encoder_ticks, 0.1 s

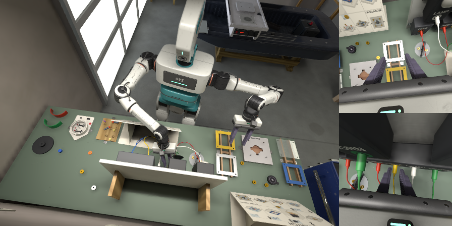R joints 92 8 -102 78 -98 57 66, 562 79 88, 31 30 -90, 18 -95 -25, 25. L joints 108 94 -78 129 -88 99 46, 367 414 261, 38 8 -92, 20 -98 0, 61. Torso joints 405. Base. Camera 837 113 1112, -52 -11 -85, -30 95 6
3099,2143,886,2940,932,2691,2802,25,3278,3114,1164,3516,1045,3172,2568,61,405,0,0,2048

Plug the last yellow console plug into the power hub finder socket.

3156,2165,871,3008,924,2709,2864,25,3264,3024,1165,3554,1078,3204,2705,80,404,0,0,2048
